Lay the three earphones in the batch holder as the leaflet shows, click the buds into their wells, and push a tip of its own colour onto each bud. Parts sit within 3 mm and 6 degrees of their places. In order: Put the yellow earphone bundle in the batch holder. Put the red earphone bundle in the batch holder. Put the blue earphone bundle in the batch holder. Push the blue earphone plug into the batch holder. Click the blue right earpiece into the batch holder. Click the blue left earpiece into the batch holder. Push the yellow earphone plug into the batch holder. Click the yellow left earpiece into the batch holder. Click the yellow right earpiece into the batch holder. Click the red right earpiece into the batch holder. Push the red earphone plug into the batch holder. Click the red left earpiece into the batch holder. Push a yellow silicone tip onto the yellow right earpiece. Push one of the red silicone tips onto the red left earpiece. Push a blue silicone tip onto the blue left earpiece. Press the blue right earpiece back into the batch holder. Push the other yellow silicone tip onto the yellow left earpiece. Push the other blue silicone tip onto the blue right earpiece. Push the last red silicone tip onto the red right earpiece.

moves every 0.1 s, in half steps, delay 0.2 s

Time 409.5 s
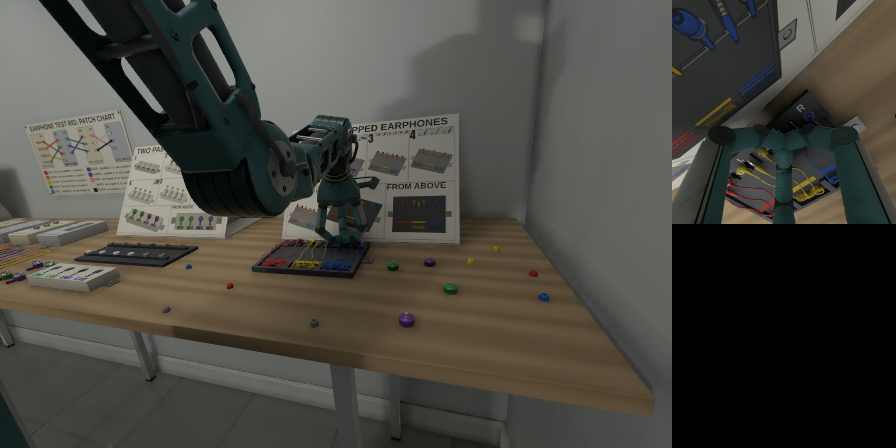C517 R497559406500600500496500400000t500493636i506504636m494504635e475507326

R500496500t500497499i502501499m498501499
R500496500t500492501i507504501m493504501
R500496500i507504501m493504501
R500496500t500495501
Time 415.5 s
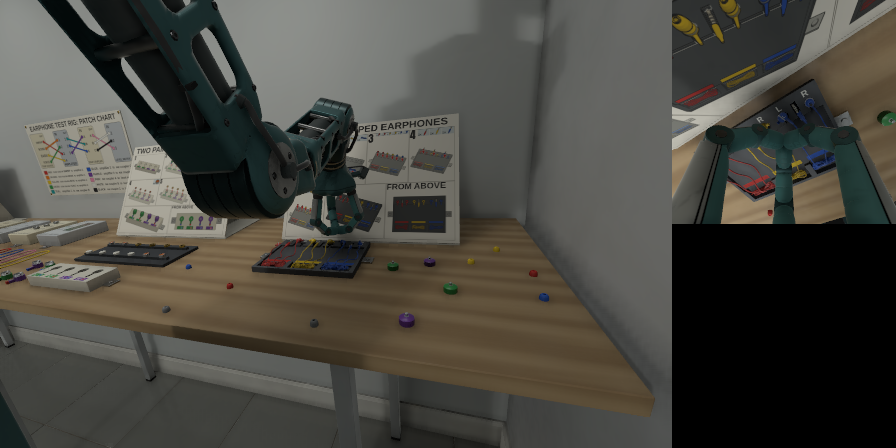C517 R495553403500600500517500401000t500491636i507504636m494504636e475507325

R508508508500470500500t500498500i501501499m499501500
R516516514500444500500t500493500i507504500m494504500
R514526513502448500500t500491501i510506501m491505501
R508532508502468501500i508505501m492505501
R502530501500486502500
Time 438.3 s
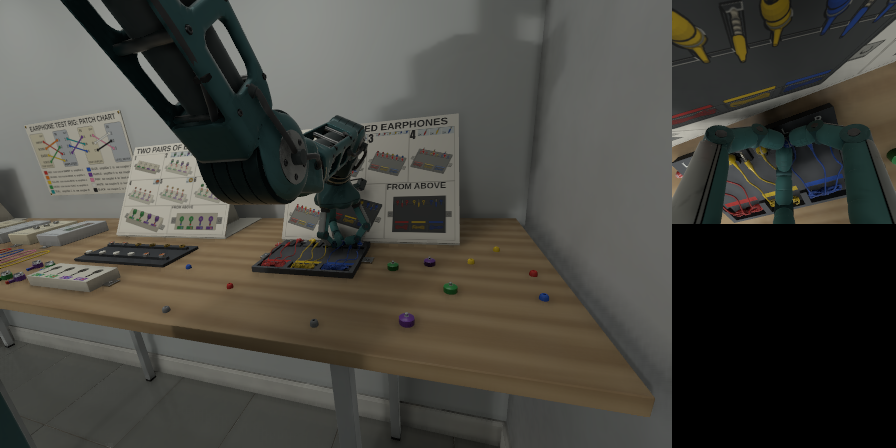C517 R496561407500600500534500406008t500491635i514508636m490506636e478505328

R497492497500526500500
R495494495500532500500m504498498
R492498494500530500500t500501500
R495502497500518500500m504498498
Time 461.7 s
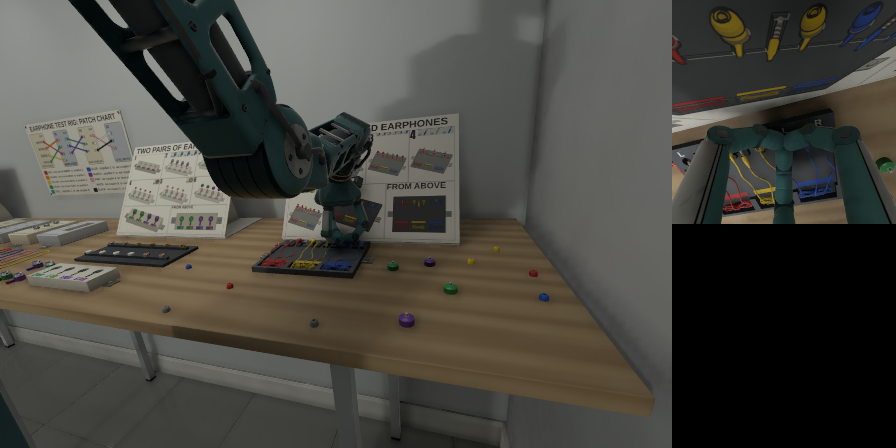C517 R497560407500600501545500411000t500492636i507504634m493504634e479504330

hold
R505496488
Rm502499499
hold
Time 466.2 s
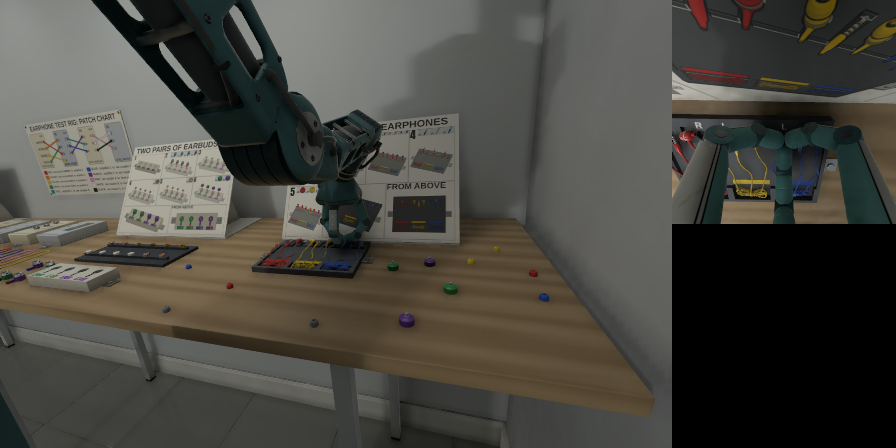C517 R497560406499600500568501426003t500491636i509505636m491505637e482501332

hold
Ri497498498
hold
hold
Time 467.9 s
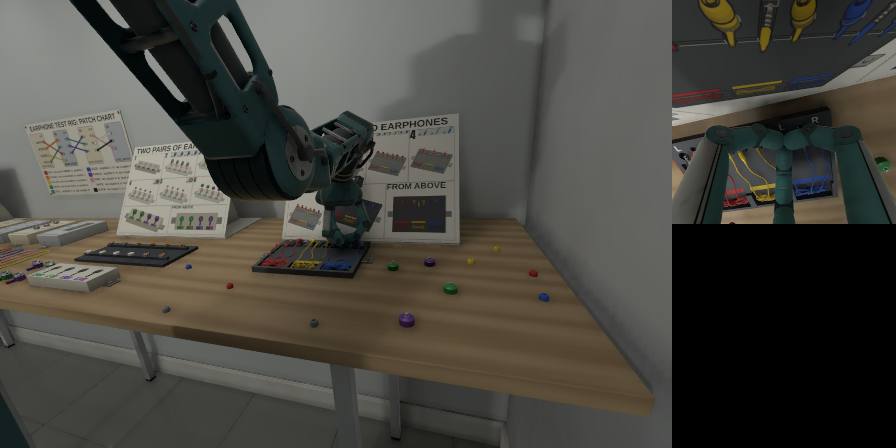C517 R497560406499600501547501412002t500491636i508505635m492505635e480504329

R500502500
R500500500i503502501
R500488500i503502502
R500480500
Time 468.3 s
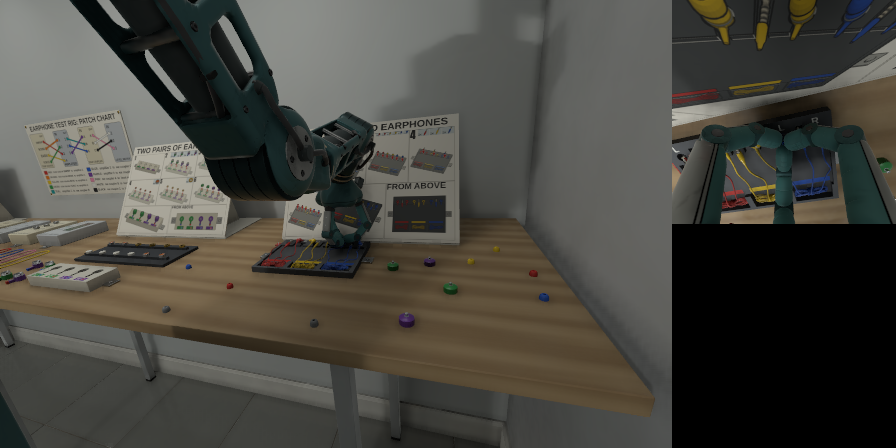C517 R497560406499600501547501412006t500488636i509505633m490506635e480504329

R500482500t500499500
Ri500500501m499500501
Rt500499501i500500501
hold
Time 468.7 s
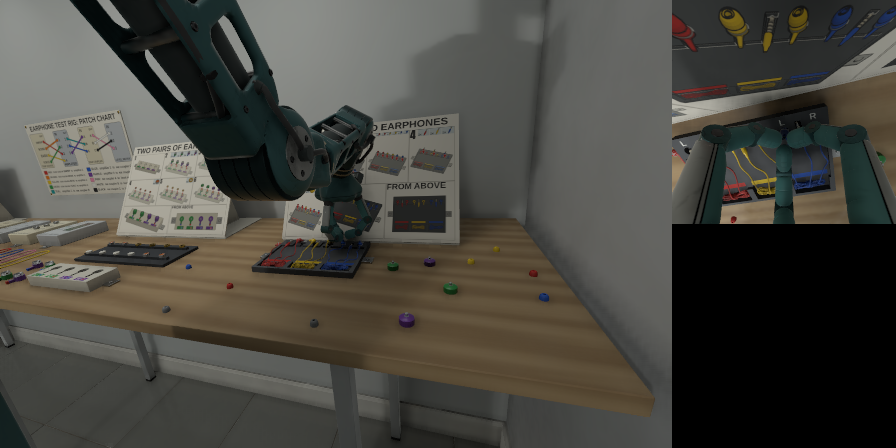C517 R497557405499600501547501412008t500488636i511506635m490506635e480504329

hold
hold
R500510500t500503500i498499500m502499500
R500518500t500505500i496498500m504498500
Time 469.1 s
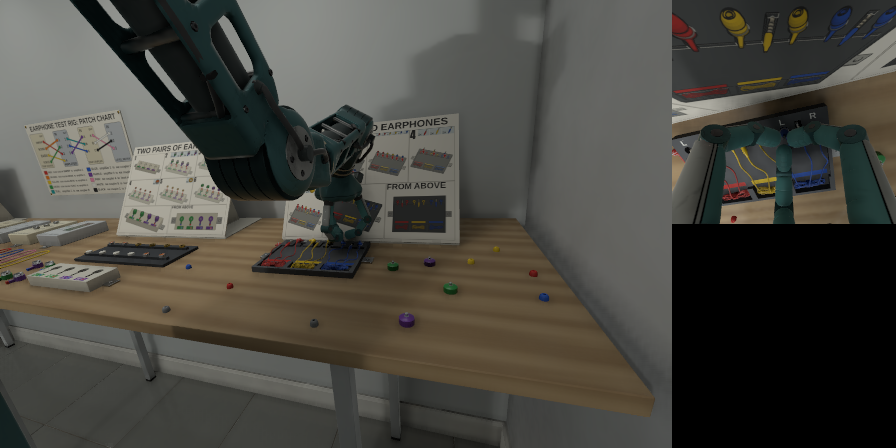C517 R497557405499600501547501412009t500487637i511507636m489506636e480504329

R500514500t500505500
Rt500505500i496498500m504498500
Rt500502498i497498498m503498498
Rt500503497i496498496m505497496
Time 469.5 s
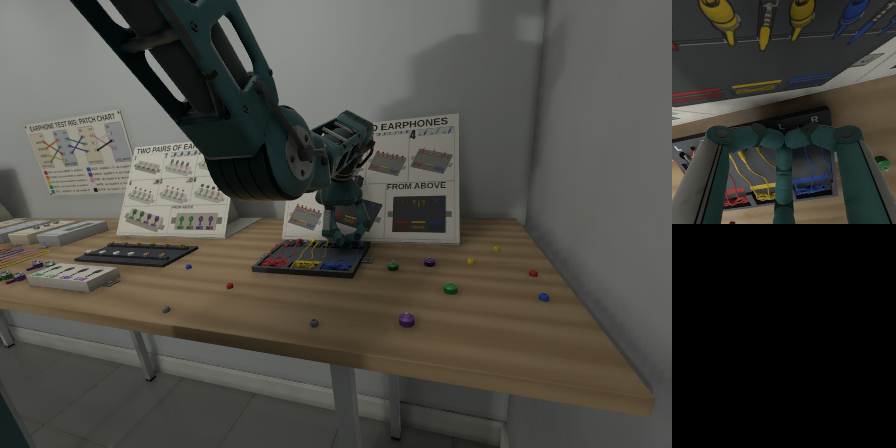C517 R497559406499600501547501412003t500491637i509505637m491505637e480504329

hold
Rt500503498i496498497
Rm503498498
Rt500503498i496498498
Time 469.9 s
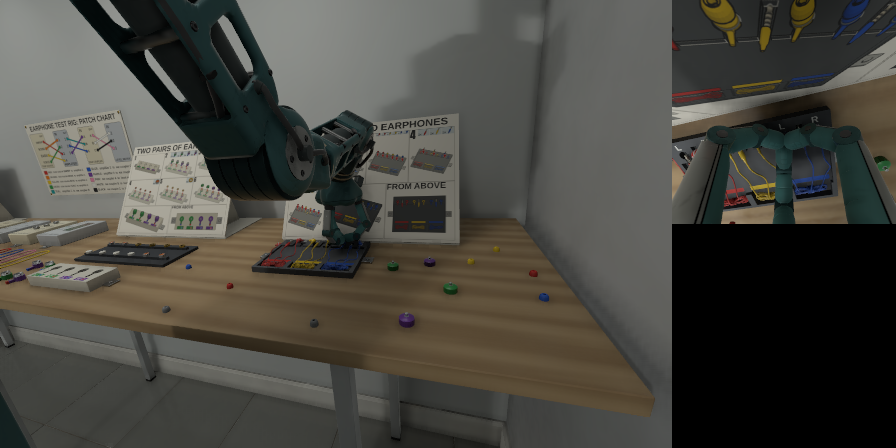C517 R497559406499600501547501412000t500492636i508504635m493504636e480504329

hold
hold
Rm504498497
hold
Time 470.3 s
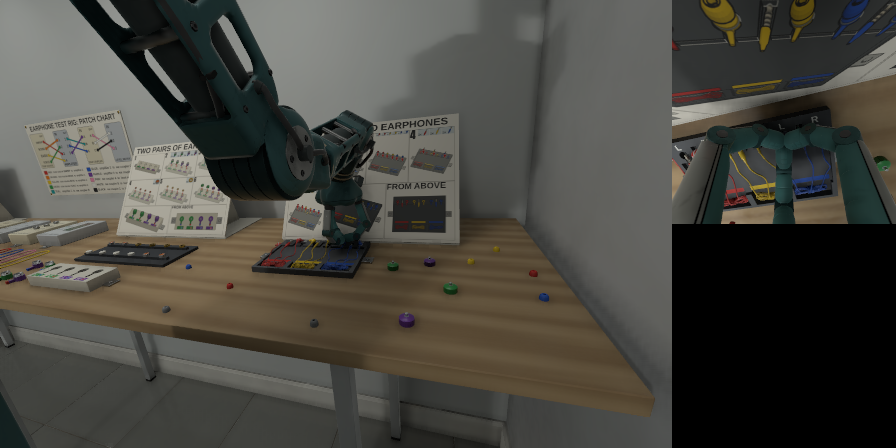C517 R497559406499600501547501412000t500492636i508504635m493504636e480504329

hold
Rt500502499i498499499m502499499
Rt500501500i499500500m501500500
R500500500t500499500i501500500m499501500
Rt500498500i502501500m498501500
Rt500497500i503502500m497501500
Rt500494500i505503500m495503500
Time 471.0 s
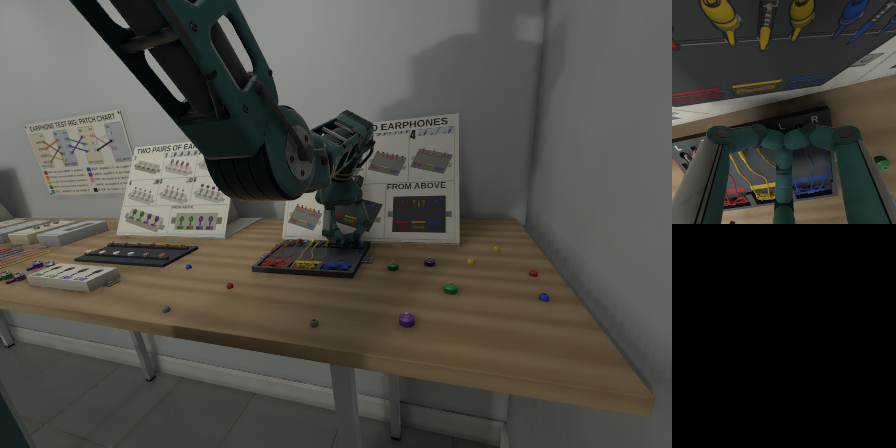C517 R497559406499600501547501412001t500492636i508504635m493504636e480504329

Ri504502501
Rt500496500
Rm498501501
hold
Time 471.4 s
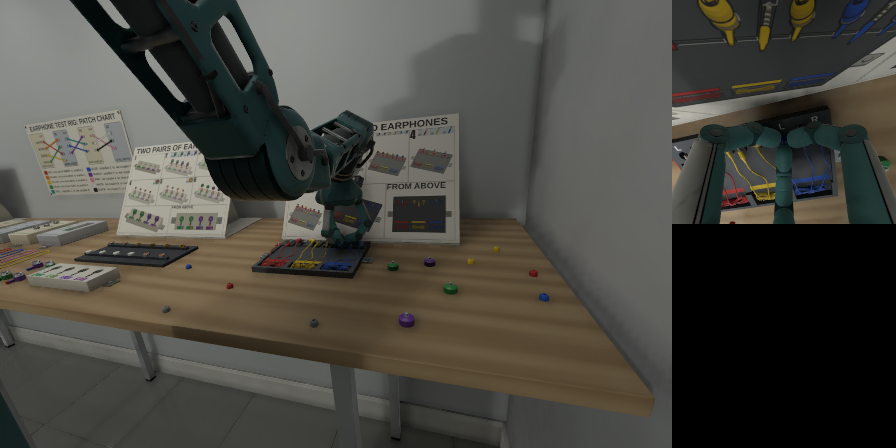C517 R497559406499600501547501412012t500485636i512507636m488507636e480504329

Ri501501500
R500496500
R500494500
R500492500
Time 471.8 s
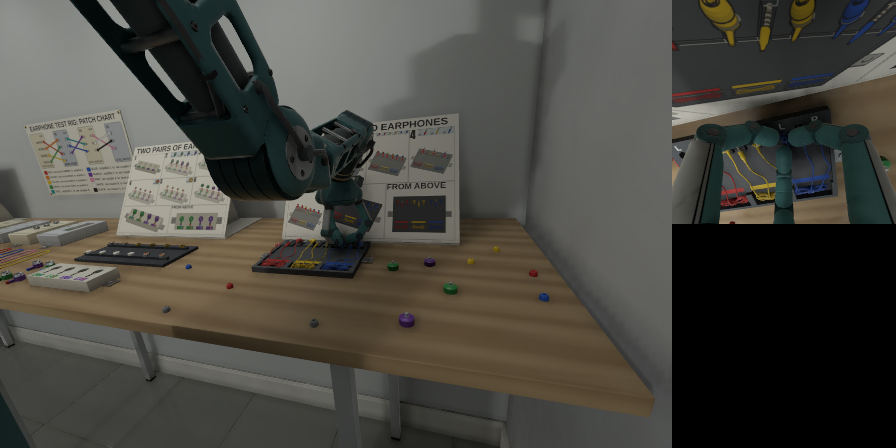C517 R497559406499600501547501412014t500484636i513508636m487508637e480504329

R500490500
R502488500
R502490500
hold
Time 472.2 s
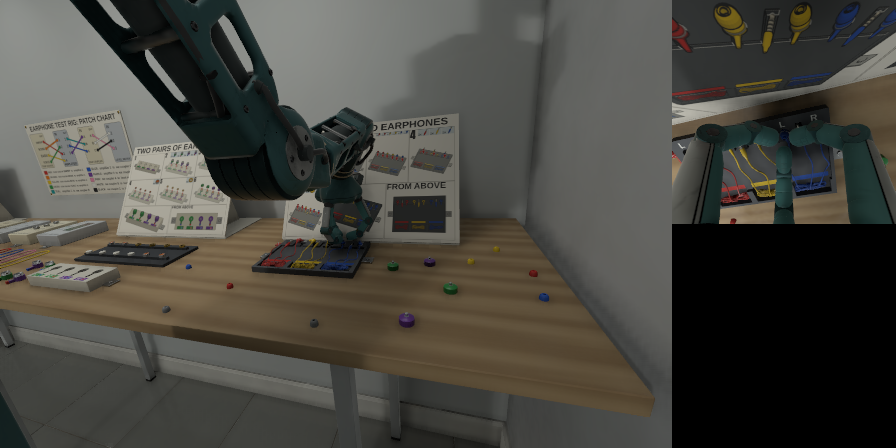C517 R497558406499600501547501412015t500484636i514508636m487508637e480504329

hold
hold
R483488496500494498500t500498500i502501500m498501500
R465474491500484498500
R453474487500474500500
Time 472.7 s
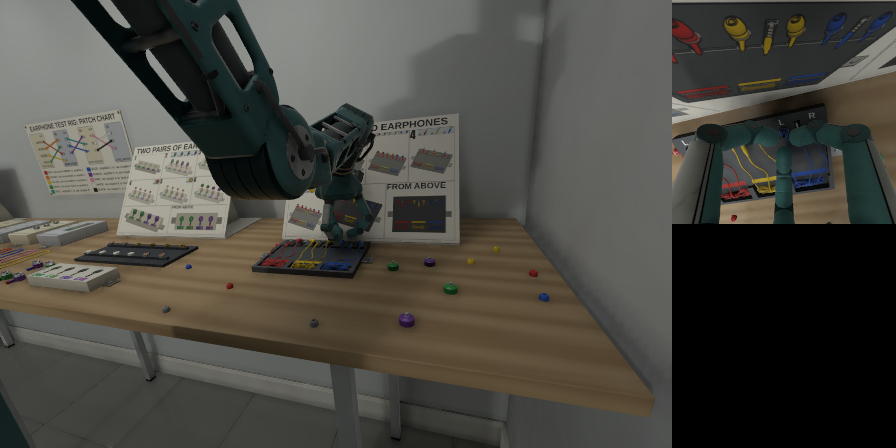C517 R497557406499600501547501412015t500484636i514508636m487508637e480504329

R452482490498470500500
R461490492498474500500
R471492493500482500500
R484496496
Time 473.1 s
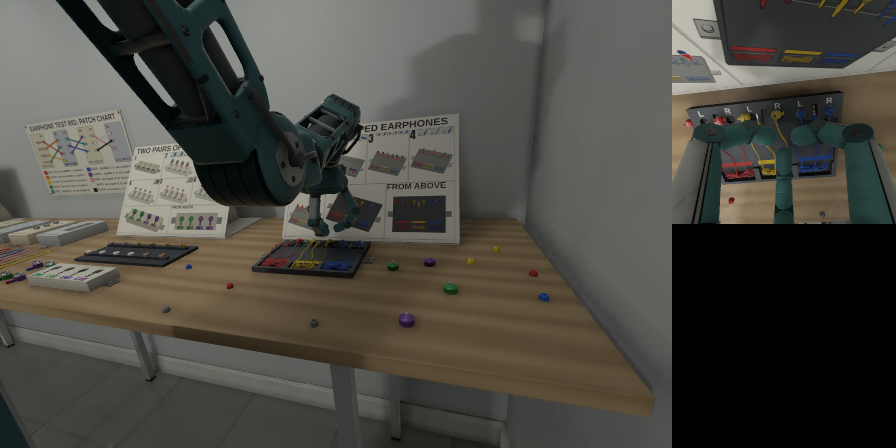C517 R488552403500600500562500422019t500482636i516509636m485509637e476505328

hold
hold
hold
hold
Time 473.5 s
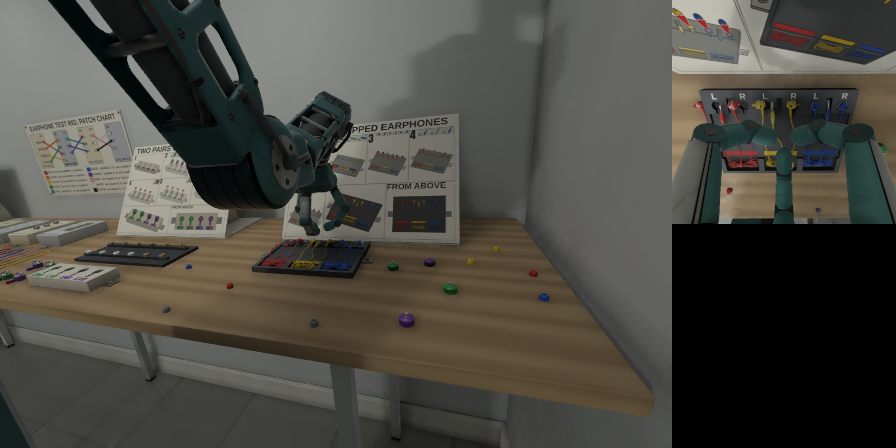C517 R485551403500600501566500425019t500482636i516509636m485509637e475506328

R496510507500472500500i499500500
R491518515500444500500
R490522519500430500500
R492522517500434500500
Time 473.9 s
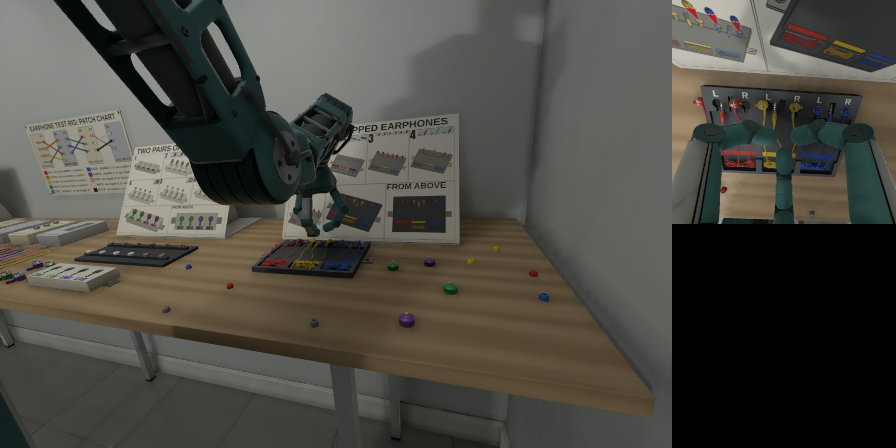C517 R484552404500600501575500434019t500482636i515509636m485509637e476505329

R495528512500456500500
R495532505500478502500
R498526500
R500516500500498500500
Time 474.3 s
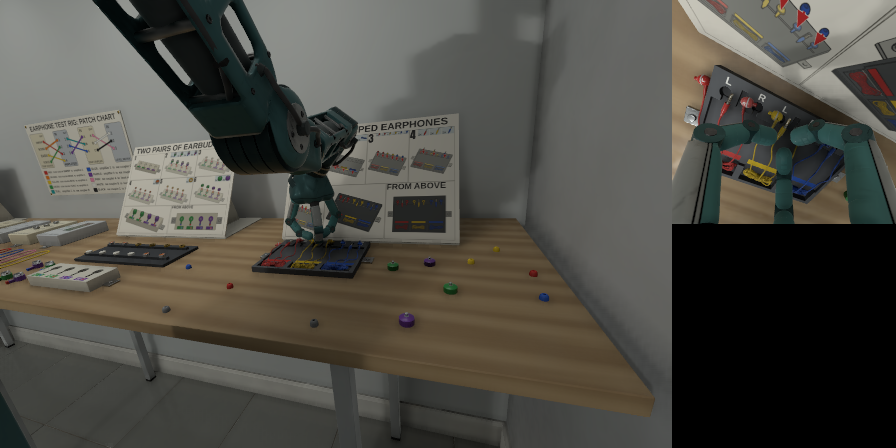C517 R483558407500600500595500468018t500482636i515509636m485509637e478498338

R502508500
R502508500t500500501
Rt500500502
hold
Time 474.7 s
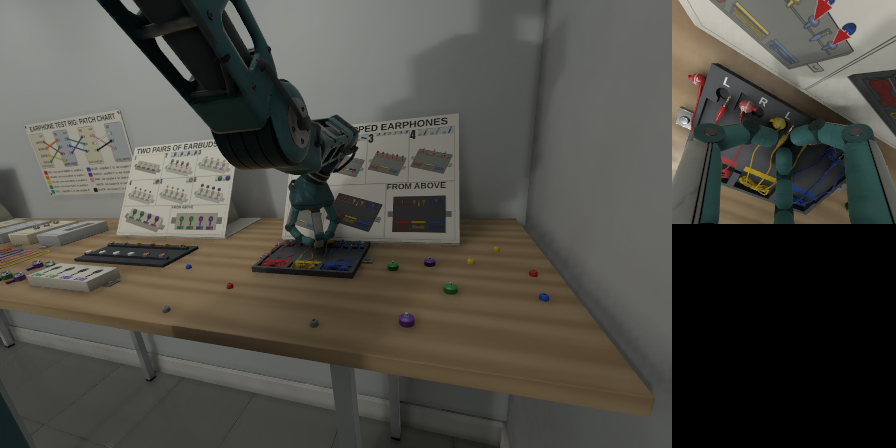C517 R482560407499600501595501470018t500483635i515509636m485509637e479497339

hold
Rt500498504
Rt500497504
Rt500500503i497499500m503498500
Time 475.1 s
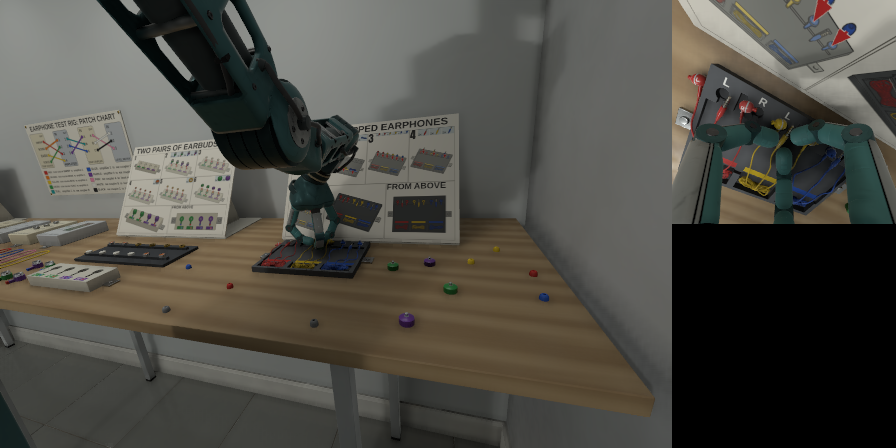C517 R483560407499600501595501470017t500485635i515509636m485509637e479497339

Rt500503502i496498500m505497500
Ri496498500
Rt500504500i496498500m505497499
Rt500504500i496498500m505497500
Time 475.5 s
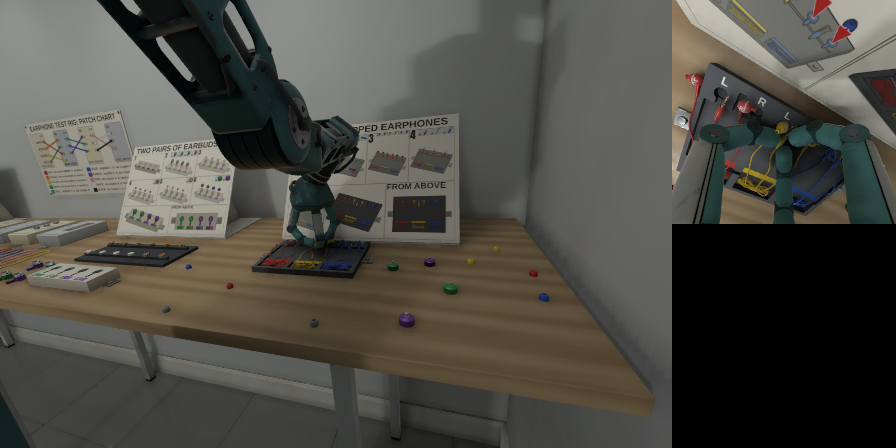C517 R483561407500600501595501470011t500487636i512507636m488507637e479497339

Rt500499500i496498500m500500499
Ri495497500m499500499
Rt500502498i498499498m503498497
Rt500505498i497498497m506497497
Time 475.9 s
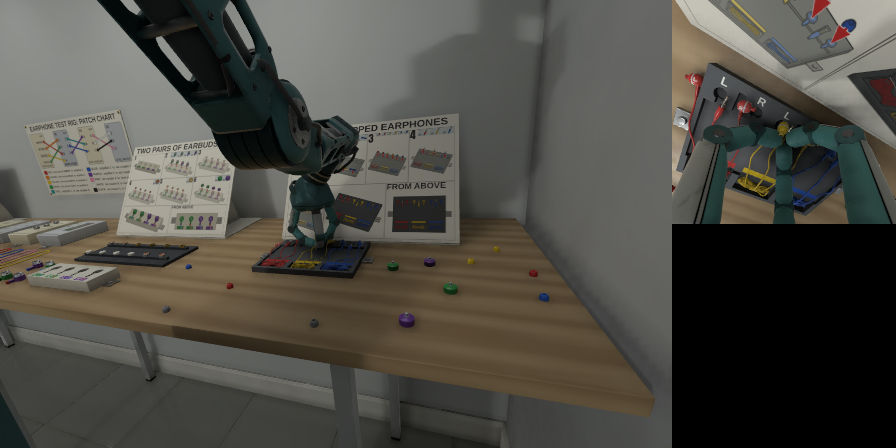C517 R483561407500600501595500470007t500488637i510506637m490506637e479497339

hold
hold
hold
Rt500504498
